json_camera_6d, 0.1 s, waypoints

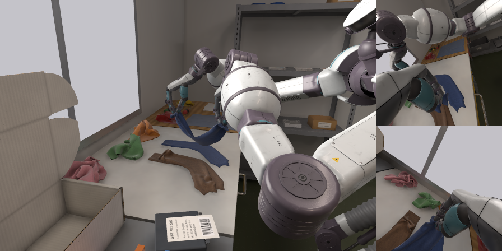R -52 -70 1067, -5 95 31, -97 -12 20, 0, tips 22 53 151, 31 68 155, 6 66 152. L 142 -17 916, -1 94 33, 32 32 -89, 0, tips 22 -57 149, 29 -69 153, 6 -67 153. Base. Camera 1273, 1 -95 -31
{"right": {"position": [-0.052, -0.070, 1.067], "rotation": [-0.227, 0.295, -0.928, -0.973, -0.116, 0.201], "gripper": 0.000, "thumb": [0.022, 0.053, 0.151], "index": [0.031, 0.068, 0.155], "middle": [0.006, 0.066, 0.152]}, "left": {"position": [0.142, -0.017, 0.916], "rotation": [0.947, -0.096, 0.306, 0.320, 0.320, -0.892], "gripper": 0.000, "thumb": [0.022, -0.057, 0.149], "index": [0.029, -0.069, 0.153], "middle": [0.006, -0.067, 0.153]}, "base": [0.000, 0.000, 0.000]}

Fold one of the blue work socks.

{"right": {"position": [-0.031, -0.089, 1.129], "rotation": [-0.228, 0.295, -0.928, -0.973, -0.114, 0.203], "gripper": 0.000, "thumb": [0.025, 0.073, 0.143], "index": [0.029, 0.050, 0.148], "middle": [0.006, 0.063, 0.150]}, "left": {"position": [0.163, -0.037, 0.977], "rotation": [0.948, -0.096, 0.303, 0.318, 0.330, -0.889], "gripper": 0.000, "thumb": [0.024, -0.070, 0.143], "index": [0.029, -0.056, 0.148], "middle": [0.006, -0.064, 0.151]}, "base": [0.000, 0.000, 0.000]}
